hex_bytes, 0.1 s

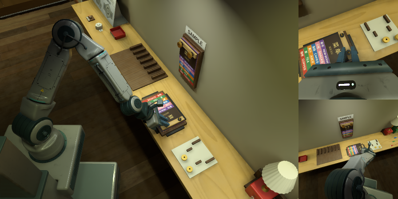R 65 919 581, 66 74 12, 18 0 -98, 17. Base. Camera 984, -1 79 61, 100 1 0

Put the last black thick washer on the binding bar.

7F280680E800800800FFF800800800
